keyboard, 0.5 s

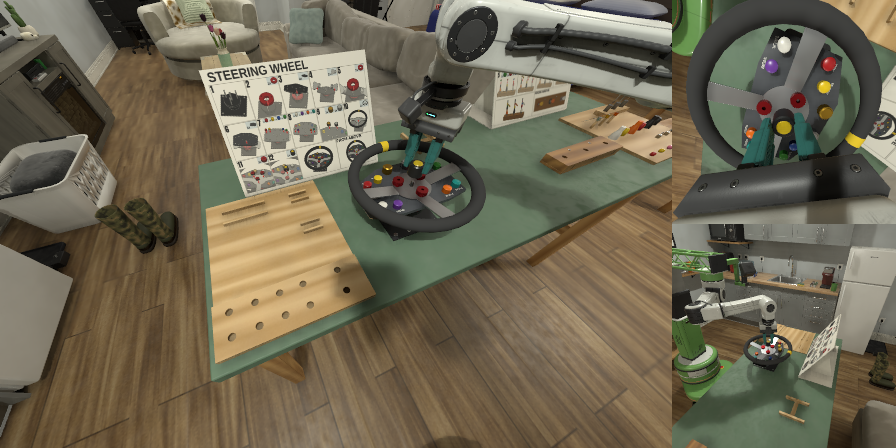R 172 283 391, 0 100 0, -80 0 60, 30. Base. Camera 437, 0 78 63, 100 0 0

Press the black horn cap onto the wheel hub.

> d2 f13 w1 x10
